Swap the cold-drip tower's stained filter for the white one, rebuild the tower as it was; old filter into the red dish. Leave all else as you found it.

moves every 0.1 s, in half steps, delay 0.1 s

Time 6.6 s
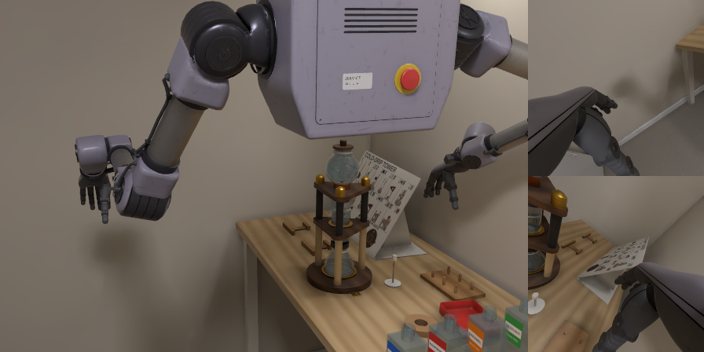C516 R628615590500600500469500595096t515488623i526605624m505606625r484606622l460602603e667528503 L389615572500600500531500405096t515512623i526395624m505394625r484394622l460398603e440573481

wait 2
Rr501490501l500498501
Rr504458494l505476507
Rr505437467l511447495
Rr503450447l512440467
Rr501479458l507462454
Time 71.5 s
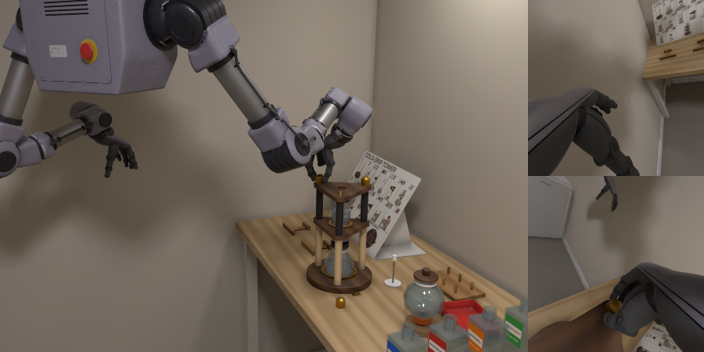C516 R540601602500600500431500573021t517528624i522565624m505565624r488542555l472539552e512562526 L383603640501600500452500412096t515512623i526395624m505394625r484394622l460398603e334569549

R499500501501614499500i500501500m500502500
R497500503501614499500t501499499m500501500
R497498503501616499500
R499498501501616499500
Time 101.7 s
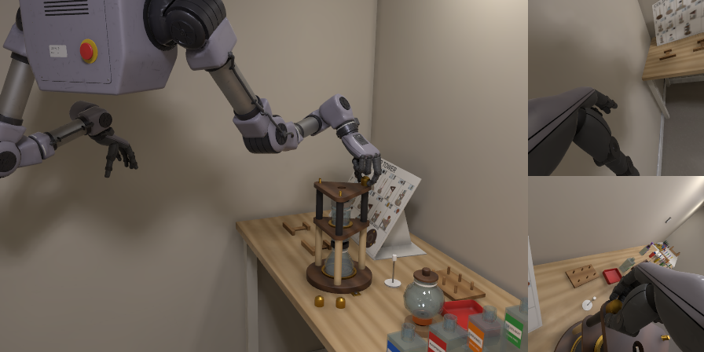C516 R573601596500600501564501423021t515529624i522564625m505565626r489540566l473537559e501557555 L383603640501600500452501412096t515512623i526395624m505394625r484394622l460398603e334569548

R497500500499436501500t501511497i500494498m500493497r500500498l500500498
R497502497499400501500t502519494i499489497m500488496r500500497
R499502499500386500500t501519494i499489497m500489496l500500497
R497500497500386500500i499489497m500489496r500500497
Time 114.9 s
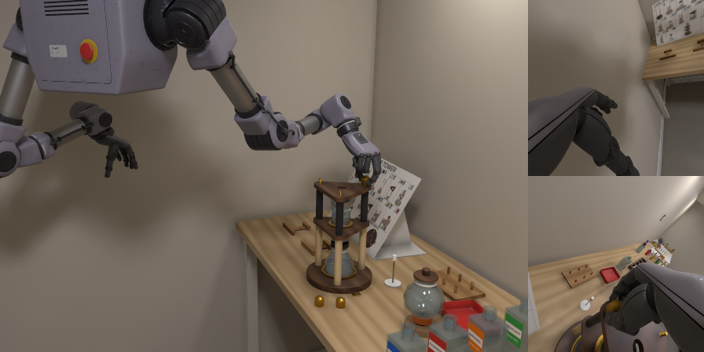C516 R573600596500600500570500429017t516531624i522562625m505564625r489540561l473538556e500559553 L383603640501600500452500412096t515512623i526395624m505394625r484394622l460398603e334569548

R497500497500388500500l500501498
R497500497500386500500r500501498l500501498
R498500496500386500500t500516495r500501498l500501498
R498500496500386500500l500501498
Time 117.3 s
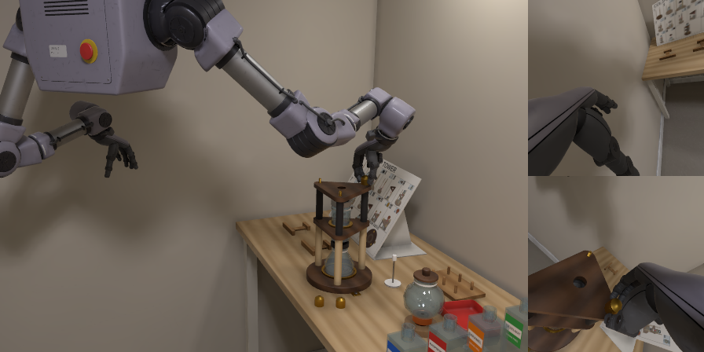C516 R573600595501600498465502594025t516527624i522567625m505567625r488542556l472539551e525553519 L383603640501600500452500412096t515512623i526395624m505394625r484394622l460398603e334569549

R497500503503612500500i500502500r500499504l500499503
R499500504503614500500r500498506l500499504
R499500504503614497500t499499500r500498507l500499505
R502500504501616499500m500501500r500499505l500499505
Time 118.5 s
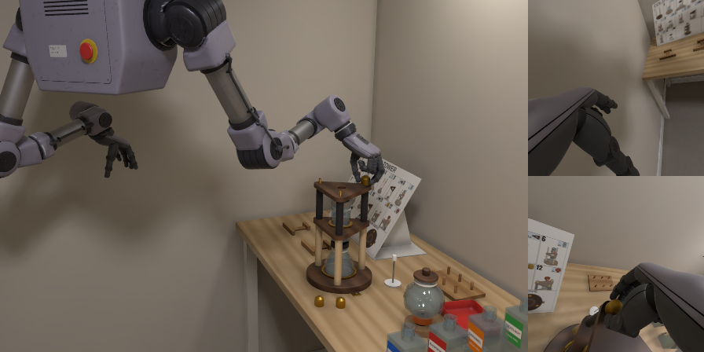C516 R573600595500600502589501455023t515528624i522566625m505566625r489540566l473537560e497564545 L383603640501600500452500412096t515512623i526395624m505394625r484394622l460398603e334569548

R500496500497562500500i500499500m500499500
R499498499497520500500t501508498i500497499m500496498r500500498l500500498
R497498500497486500500t501514496i500495498m500493497r500500497
R499496501500460500500t501515495i499493498m500493497l500500497
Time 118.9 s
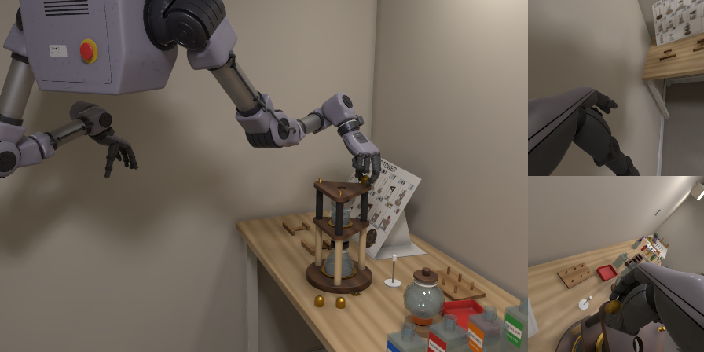C516 R573600596500600500559500419020t515529624i522564625m505565625r489540565l473537559e502556556 L383603640501600500452500412096t515512623i526395624m505394625r484394622l460398603e334569548

R500496500500428500500t501515496i499491498m500491497r500500497
R500496500500404500500t501514496r500500497l500500498
R499496499500392500500l500500498
R499498499500390500500t501515495r500500497l500500498
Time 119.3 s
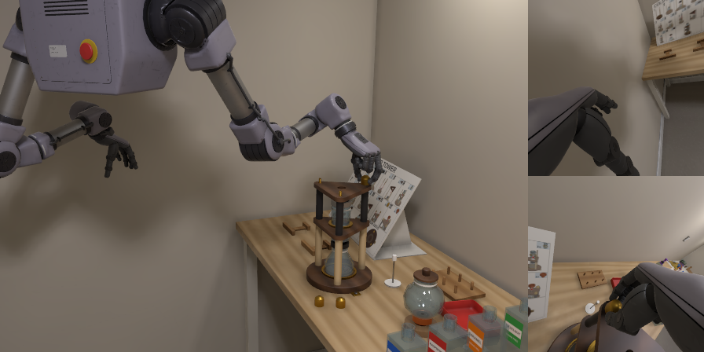C516 R573600596500600500588500453018t515531624i522563625m505565625r489540561l473537556e497564546 L383603640501600500452500412096t515512623i526395624m505394625r484394622l460398603e334569549

R499498499500390500500
R499498499503392500500r500501497l500501498
R500498497501390501500
R500498497501388501500
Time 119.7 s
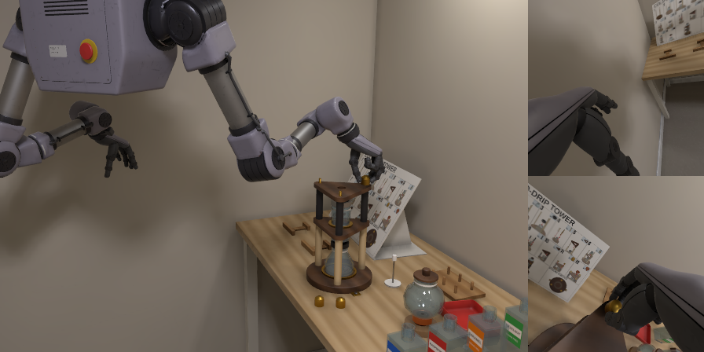C516 R572600595500600499596500528018t516531624i522563625m505564625r488541558l473538554e499569526 L383603640501600500452500412096t515512623i526395624m505394625r484394622l460398603e334569549

R501498499501392501500t500515495r500501499l500501498
R501498499501392501500
R501498499501392501500
R503498497500392503500
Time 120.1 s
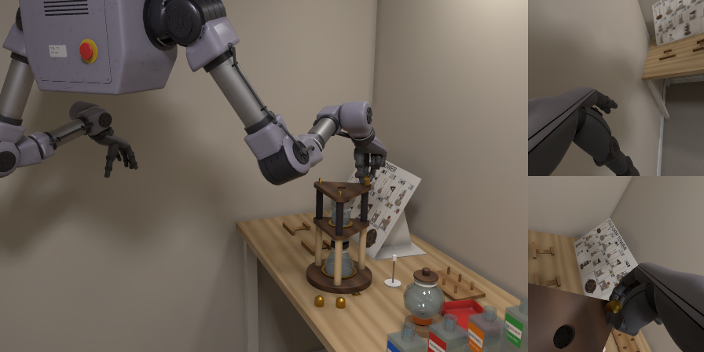C516 R572600595501600499548500588018t515531624i522563625m505564625r488542557l473539552e512563510 L383603640501600500452500412096t515512623i526395624m505394625r484394622l460398603e334569549

R503498497500392503500
R504498498500392503500
R504498498500392503500
R506498500500392503500r500501499l500501499
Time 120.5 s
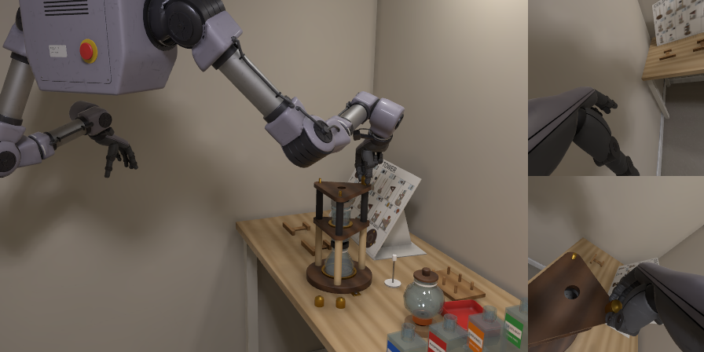C516 R572600595501600499473501596018t515531624i522563625m505564625r488542556l472539551e524554515 L383603640501600500452500412096t515512623i526395624m505394625r484394622l460398603e334569548

R506498500500398503500
R504496501499406501500
R501492501499438501500
R499486501
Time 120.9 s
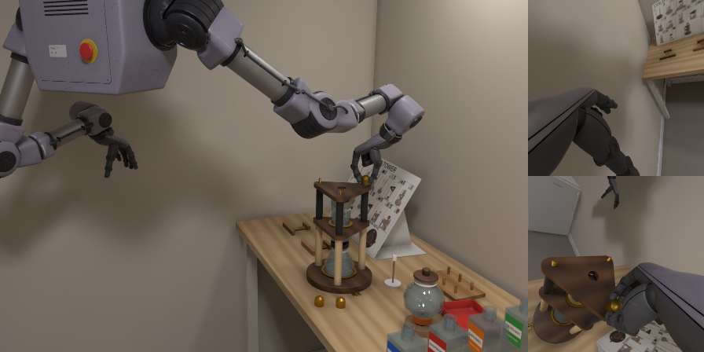C516 R573600594501600501417500555018t516531624i522564626m505564625r488543556l472540550e529542540 L383603640501600500452500412096t515512623i526395624m505394625r484394622l460398603e334569548

R500484500
R499480501497500500500
R500484500
R500490500
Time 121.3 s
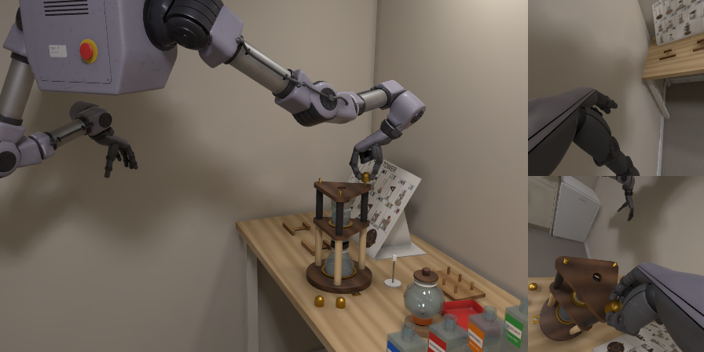C516 R573597595500600500411500545017t515531624i522563626m505564625r488543555l472540550e530539544 L383603640501600500452500412096t515512623i526395624m505394625r484394622l460398603e334569548

R499494499
R500496500
hold
hold
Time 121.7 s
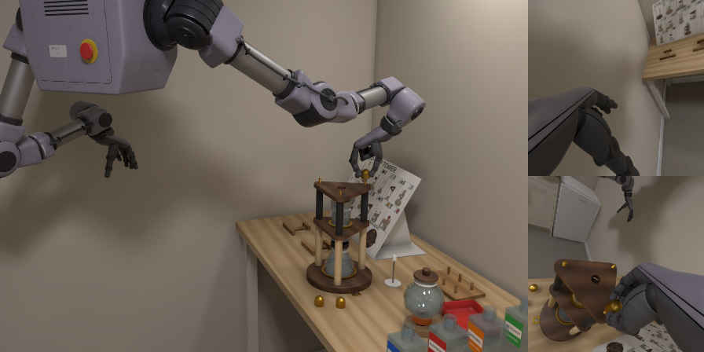C516 R573595595500600500411500545017t515531624i522563626m505564625r488543555l472540550e530539544 L383603640501600500452500412096t515512623i526395624m505394625r484394622l460398603e334569548

R500494500500506500500
R500486497500514500500
R501480476501522501500
R502480452501526501500
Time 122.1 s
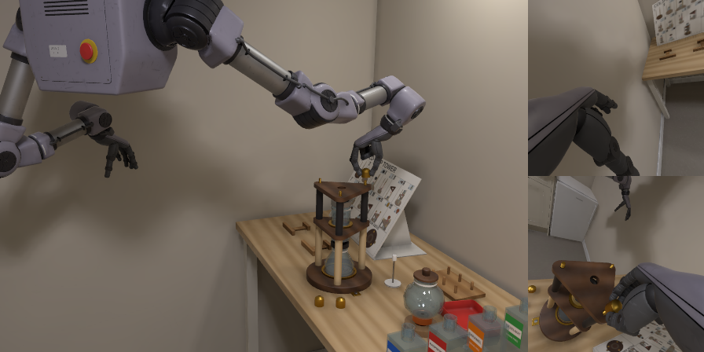C516 R573594594500600500413500549017t515531624i522563626m505564625r488543555l472540550e530541542 L383603640501600500452500412096t515512623i526395624m505394625r484394622l460398603e334569548

R499502422501526501500
R496530405501526501500
R492552401501528501500
R492564404501532501500
